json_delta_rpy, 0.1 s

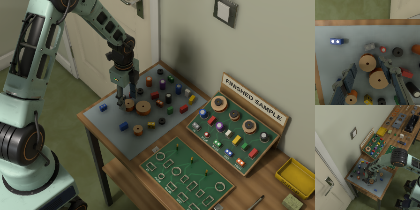R 469 148 47, 0 0 -100, 97 25 0, 59. Base. Camera -57 -614 1131, 42 48 -77, 74 -67 -1

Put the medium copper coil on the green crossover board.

{"arm": {"position": {"x": 0.0, "y": 0.0, "z": -4.3}}}
